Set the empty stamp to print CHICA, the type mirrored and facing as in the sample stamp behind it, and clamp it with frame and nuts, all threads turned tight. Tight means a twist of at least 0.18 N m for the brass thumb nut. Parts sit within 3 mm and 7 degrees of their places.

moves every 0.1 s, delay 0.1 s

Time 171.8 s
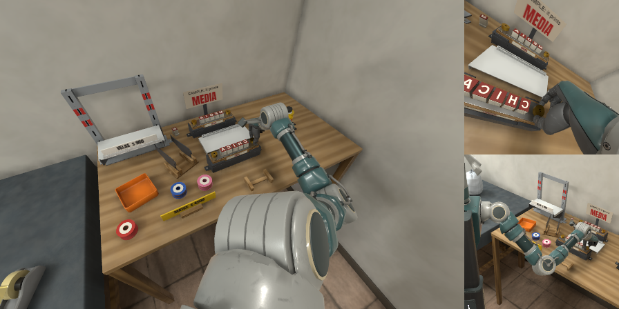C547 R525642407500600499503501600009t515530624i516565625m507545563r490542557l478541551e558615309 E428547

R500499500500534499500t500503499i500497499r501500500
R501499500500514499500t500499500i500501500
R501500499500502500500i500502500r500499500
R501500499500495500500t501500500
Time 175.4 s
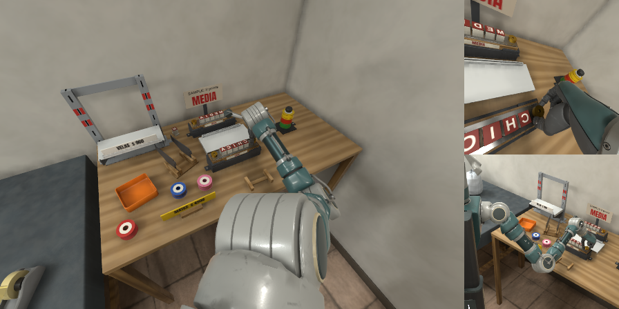C547 R525642407500600500533500594013t514527624i516566625m507545563r490543556l478542551e555616312 E428547

R500500499500465500500i500501500
R500499499501451500500
R500499499501447501500
R499498500501447501500i500499500
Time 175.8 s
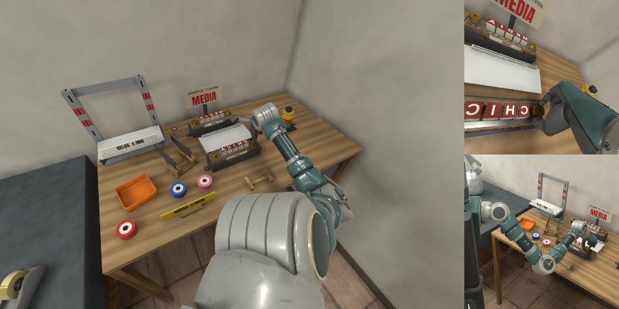C547 R525642406501600499482501598014t514527624i515567625m507545563r490543556l478542551e564610309 E428547

R499498500501448501500
R498498500501448501500
R498498499501447502500
R498498499501452501500t501503500i500501500m499499512r500498510l501497508
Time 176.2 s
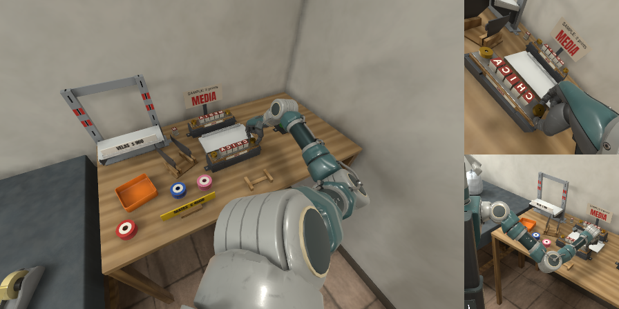C547 R525642407501600499418501558014t514527624i515568625m507545563r490543556l478542551e565600318 E428547

R498498499501470501500t501505500
hold
Rt500502500i500497500r500500502
Rt501506498i501492498m500500499r500500499l500500499
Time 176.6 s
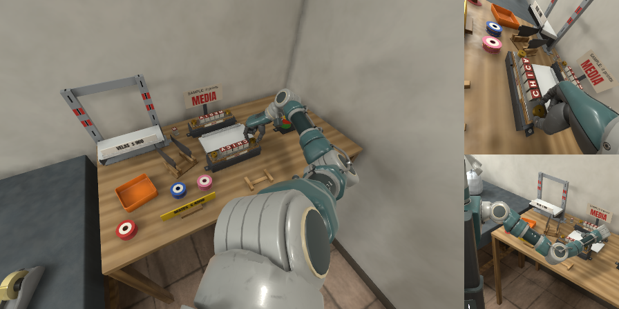C547 R524642407500600500403500525012t515529625i515568625m506543574r490541566l479539559e562597324 E428547

Rt501511497i501488497m500500497r500500497l500500497
R499500499500507500500t501513496i501487496l501500497
R500500499500527499500t501513496m500500497r500500497
R500500498499544499500t502513496m500500497r500500497l501501498e510520471
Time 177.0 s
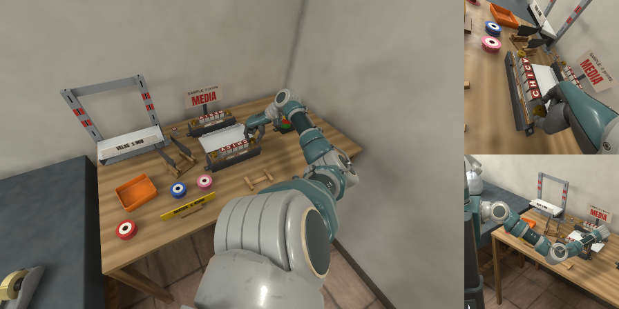C547 R524642407500600499409500541009t514530624i515565625m506544571r490540563l479539556e564599320 E428547

R500500498500551500500m500500497l501500498e501528470
R500500499500553500500i502487497m500500497r500500497l500500498
R500500499499554500500m500500497l500500498e490523485
R500500499499554500500m500500497r500501497l500500498
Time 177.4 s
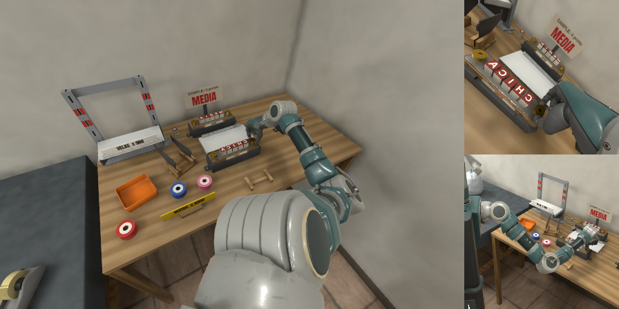C547 R525642407500600499463501593009t515531624i515566625m506544567r490540560l479540554e564610309 E428547

R500500499499554499500
R500500499499553499500t501510497i501490497m500500498l500501499
R500500500500536499500t500504499i500496499m500500501r500499500l500501500
R501500500500515499500t500499500i500501500r500499501l500500501
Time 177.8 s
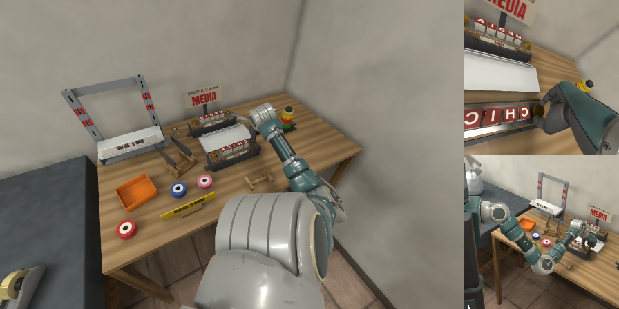C547 R525642406499600500531500595009t514530624i515565625m506544565r490541558l478540552e554617311 E428547

Ri500502500
R501500499500497500500t501500500i500502500r500500501
R500500499500478500500
R500499500501458500500
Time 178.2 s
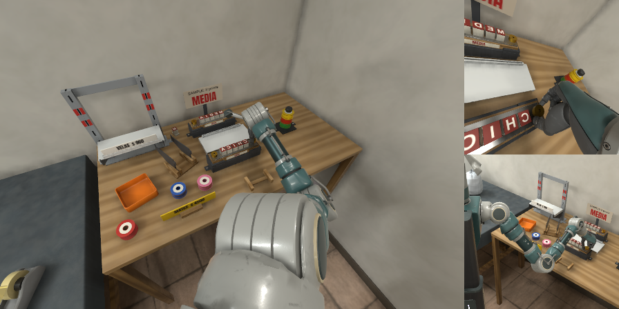C547 R525642406500600499528501596012t515528624i515567625m506544566r490540559l478540553e556616310 E428547

R500498500501448500500i500499500
R500498500501446501500
R499498500501446501500
R499498500502447501500
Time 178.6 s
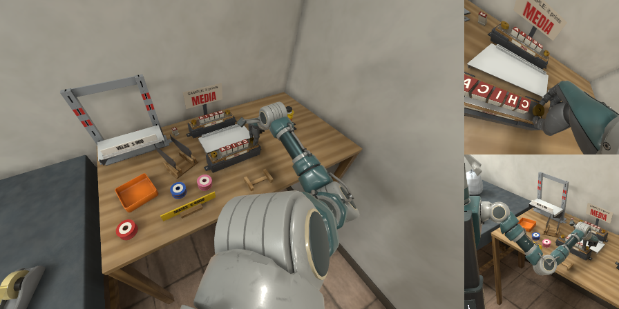C547 R525643407501600499456502590012t515529624i515568625m506544566r490540559l478540553e565607311 E428547

R499498500502446502500i500498500
R498498499501446502500t500499500i500501500m500500506r500500505l501499504
R498498499501460501500t500504499i500496499m500500507r500500506l501499506
R498498499501481500500t501509498i501490498m500500503r500501503l500500503
